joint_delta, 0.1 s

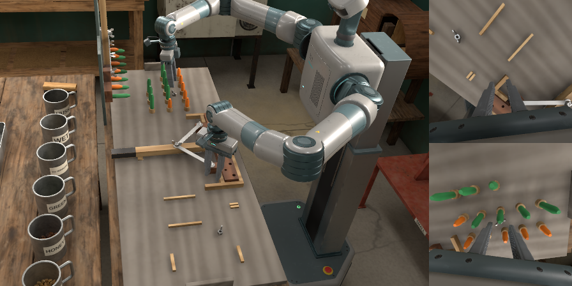R joints 89 57 -92 95 -84 91 -123, 588 -389 90, -13 5 -99, -34 -94 0, 42. L joints 102 45 -108 117 -87 78 -59, 537 218 106, 0 -1 -100, 77 -64 1, 30. Torso joints 742. Base. Camera 861 1321 1204, -21 -74 -64, -97 21 8

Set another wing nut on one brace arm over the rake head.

R499500500500499499500500 L500579487489488508458500 T501 B500500500
